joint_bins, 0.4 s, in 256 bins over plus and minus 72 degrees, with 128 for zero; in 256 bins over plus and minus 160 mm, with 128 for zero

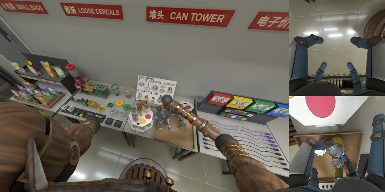R joints 37 44 -92 103 45 -98 113, 571 -42 93, 0 0 -100, 64 -77 0, 46, tips 0 -33 177, 135 0 167, 0 32 177, -132 0 169. L joints 33 37 88 94 -37 -94 7, 79 782 26, 0 0 -100, 64 -77 0, 120, tips 0 70 179, 69 0 179, 0 -69 179, -69 0 179. Torso joints 453. Base. Camera 111 20 934, 63 15 -76, 23 -97 0

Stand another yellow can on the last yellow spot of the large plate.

126 138 131 140 140 120 128 41 128 128 128 122 128 132 128 128 128 130 128 129 128 128 128 128 128 128 128 157 128 128 128 128 128 128 128 128 128 128 128 128 128 128 128 128
